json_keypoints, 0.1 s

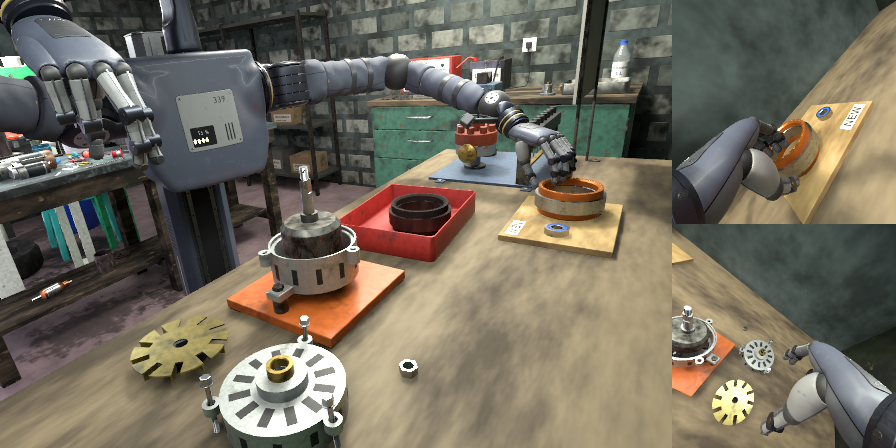R 512 -258 274, 0 0 -100, 97 26 0, 94, tips 15 -8 124, 23 101 125, 6 101 125, -10 40 66, -21 39 60. L 590 504 64, 39 -11 -91, -88 25 -41, 44, tips 15 -18 125, 21 -76 126, 4 -77 125, -12 -77 122, -28 -79 109. Camera 1002 -344 345, -75 55 -37, 62 78 -9
{"right": {"points": [511.8, -257.8, 393.7, 456.9, -272.6, 273.5, 567.5, -243.4, 273.9], "thumb": [14.6, -7.9, 124.2], "index": [23.3, 101.4, 125.4], "middle": [6.4, 101.5, 125.3], "ring": [-9.6, 40.0, 66.0], "little": [-21.0, 38.8, 59.9]}, "left": {"points": [542.6, 517.3, 173.8, 561.6, 512.0, 51.2, 617.5, 496.1, 77.0], "thumb": [14.6, -17.9, 124.6], "index": [20.7, -76.3, 125.7], "middle": [4.4, -76.7, 125.3], "ring": [-12.4, -76.6, 121.7], "little": [-27.7, -78.9, 109.1]}}

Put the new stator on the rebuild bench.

{"right": {"points": [511.7, -258.0, 393.7, 456.6, -272.9, 273.5, 567.6, -243.6, 273.9], "thumb": [13.9, -8.8, 124.3], "index": [23.4, 101.5, 125.4], "middle": [6.6, 101.8, 125.6], "ring": [-9.6, 40.1, 66.1], "little": [-20.8, 38.6, 59.9]}, "left": {"points": [542.6, 517.2, 157.6, 561.6, 512.1, 35.0, 617.7, 496.2, 60.9], "thumb": [14.7, -17.6, 124.6], "index": [20.6, -76.4, 125.7], "middle": [4.4, -76.8, 125.3], "ring": [-12.4, -76.8, 121.7], "little": [-27.8, -79.1, 109.1]}}
